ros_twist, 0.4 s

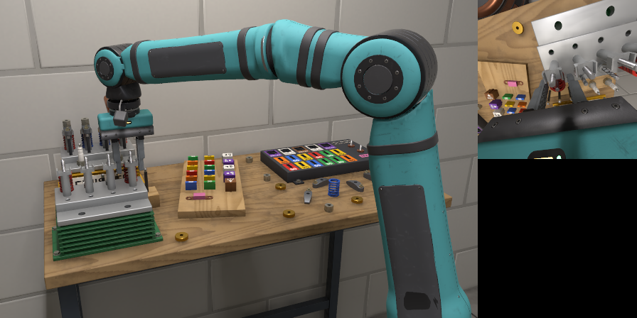R 656 335 141, 0 0 -100, 15 99 0, 38. Base. Camera -335 613 531, 82 -46 -35, -49 -87 0

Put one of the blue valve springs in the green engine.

twist: {linear: {x: -0.001, y: -0.002, z: 0.041}, angular: {x: 0.00, y: 0.00, z: 0.00}}
gripper: {position: 0.043}
cmd_vel: {linear: {x: 0.000, y: 0.000}, angular: {z: 0.000}}
